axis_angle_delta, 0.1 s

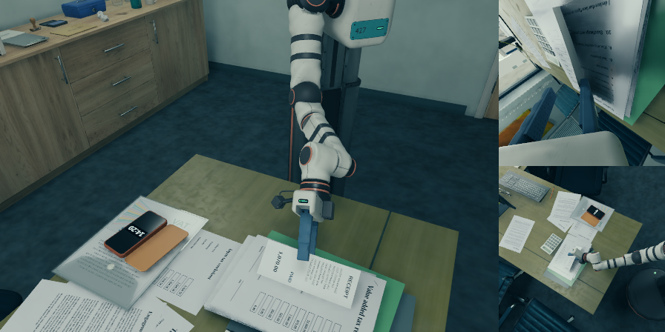R 595 -373 75, 68 -35 -64, -48 46 -75, 49. Camera 1079 -626 683, -79 22 -58, 28 96 -3

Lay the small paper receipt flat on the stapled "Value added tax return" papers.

position: -0.2 0.1 -0.5; rotation: 0.69 0.72 0.00 8.6; gripper: 6.6
